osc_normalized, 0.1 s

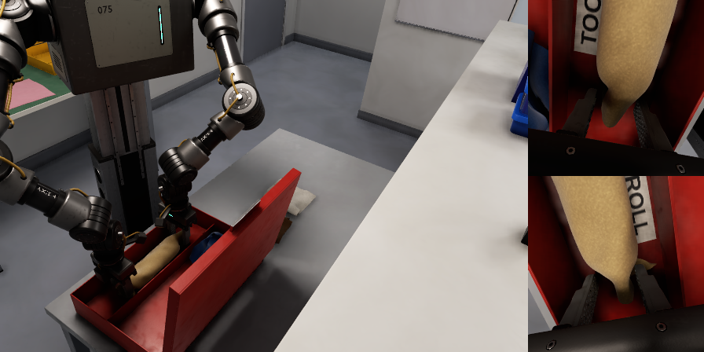R 428 -230 31, -3 9 -100, 95 32 0, 46. L 350 -18 31, -1 1 -100, -95 -32 0, 46. Base. Camera 1167 -391 941, -61 52 -60, 60 79 7

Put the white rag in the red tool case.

[0.003, -0.003, 0.059, -0.014, 0.000, 0.000, 0.09, 0.000, 0.005, 0.052, 0.000, 0.000, 0.000, 0.09, 0.000, 0.000, 0.000]
